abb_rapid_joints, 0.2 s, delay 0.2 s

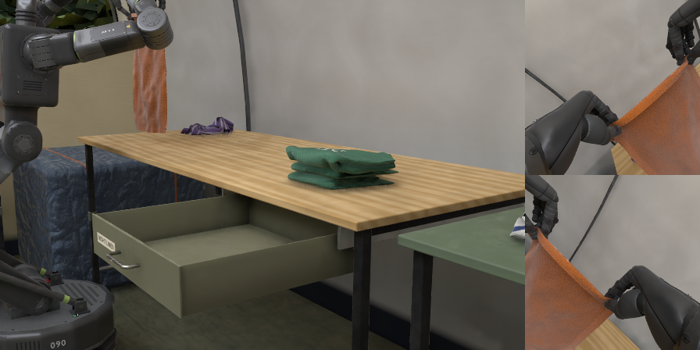R joints 106 32 -43 118 61 -101 53, 450 -84 1258, 48 16 -86, 82 28 50, 0, tips 15 39 125, 21 52 126, 5 53 126, -13 47 122, -28 48 110. L joints 145 52 -91 119 81 -68 59, 448 131 1259, 48 -15 -87, -83 25 -50, 0, tips 16 -36 125, 21 -50 126, 4 -50 126, -13 -47 122, -27 -49 109. Torso joints 234. Base. Camera -415 -2104 1062, 53 83 -18, 84 -54 0
T_ROB_R: MoveAbsJ [106.3,31.8,-43.3,117.5,60.5,-100.6,52.6], vmax, fine, tool0;
T_ROB_R: g_MoveTo 0.0;
T_ROB_R: Set_thumb [15.0,38.7,124.8];
T_ROB_R: Set_index [21.4,52.3,126.2];
T_ROB_R: Set_middle [5.1,53.0,126.2];
T_ROB_R: Set_ring [-12.8,46.9,121.9];
T_ROB_R: Set_little [-27.9,48.5,109.6];
T_ROB_L: MoveAbsJ [144.9,52.4,-90.7,119.0,80.5,-68.3,59.4], vmax, fine, tool0;
T_ROB_L: g_MoveTo 0.0;
T_ROB_L: Set_thumb [16.0,-36.0,125.3];
T_ROB_L: Set_index [21.2,-50.2,125.6];
T_ROB_L: Set_middle [4.0,-50.0,126.4];
T_ROB_L: Set_ring [-12.6,-47.3,122.0];
T_ROB_L: Set_little [-27.3,-49.2,109.4];
Set_torso [233.6];
Set_base [0.0,0.0,0.0];

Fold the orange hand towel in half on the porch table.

T_ROB_R: MoveAbsJ [105.9,32.4,-42.9,117.7,60.8,-100.4,52.4], vmax, fine, tool0;
T_ROB_R: Set_thumb [21.1,82.8,97.8];
T_ROB_R: Set_index [18.2,24.5,112.3];
T_ROB_R: Set_middle [5.0,38.4,118.1];
T_ROB_R: Set_ring [-12.8,46.8,121.9];
T_ROB_R: Set_little [-27.8,48.4,109.6];
T_ROB_L: MoveAbsJ [144.9,51.7,-90.7,118.8,80.5,-68.5,59.7], vmax, fine, tool0;
T_ROB_L: Set_thumb [21.3,-82.3,97.9];
T_ROB_L: Set_index [18.0,-23.5,111.7];
T_ROB_L: Set_middle [5.2,-34.5,117.4];
T_ROB_L: Set_ring [-12.6,-48.0,122.0];
T_ROB_L: Set_little [-27.3,-49.1,109.4];
Set_base [0.0,-13.2,0.0];
